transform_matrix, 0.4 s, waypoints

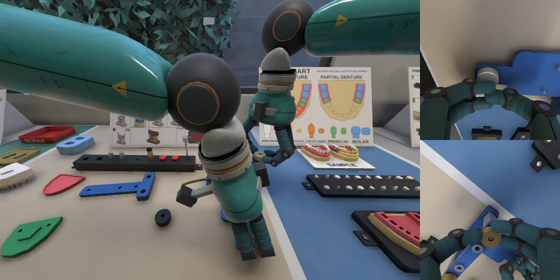R 468 -117 883, 1 0 -100, -75 -66 0, 14, tips 0 -18 129, 12 8 129, -12 18 131. L 337 -74 824, -1 -35 -94, 100 -1 -1, 0, tips 0 2 127, 12 -2 128, -12 -3 129. Base. Head 0 28. Camera 199 0 1070, 88 0 -47, 0 -100 0
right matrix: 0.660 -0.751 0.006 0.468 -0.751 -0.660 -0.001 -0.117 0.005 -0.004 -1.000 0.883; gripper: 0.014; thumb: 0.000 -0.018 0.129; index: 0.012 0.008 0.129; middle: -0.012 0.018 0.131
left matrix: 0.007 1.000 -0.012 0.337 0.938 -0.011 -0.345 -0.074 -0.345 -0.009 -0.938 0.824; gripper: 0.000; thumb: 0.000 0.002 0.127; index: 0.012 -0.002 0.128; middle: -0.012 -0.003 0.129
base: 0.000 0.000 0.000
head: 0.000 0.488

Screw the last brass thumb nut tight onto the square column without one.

right matrix: 0.660 -0.751 0.005 0.469 -0.751 -0.660 0.001 -0.118 0.003 -0.005 -1.000 0.883; gripper: 0.000; thumb: 0.000 -0.005 0.122; index: 0.012 0.006 0.128; middle: -0.012 0.000 0.122
left matrix: 0.007 1.000 -0.011 0.338 0.938 -0.011 -0.347 -0.074 -0.347 -0.008 -0.938 0.821; thumb: 0.000 -0.003 0.124; index: 0.012 0.002 0.127; middle: -0.012 0.002 0.127
